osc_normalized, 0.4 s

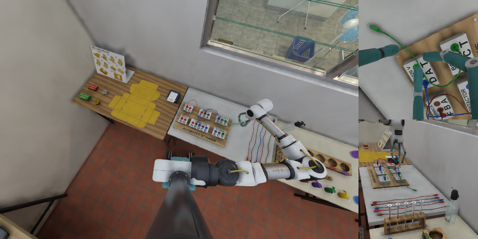R 418 -495 234, 0 -1 -100, -26 96 -1, 34, tips 0 -40 200, 13 8 200, -13 8 199. Base. Camera 29 -7 1208, 36 3 -93, 8 -100 -1

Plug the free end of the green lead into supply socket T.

[0.297, -0.480, -0.046, -0.021, -0.011, 0.054, 0.60, 0.000, 0.000, 0.000, 0.000, 0.000, 0.000, 0.000, 0.000, 0.000, 0.000, 0.000, 0.000]
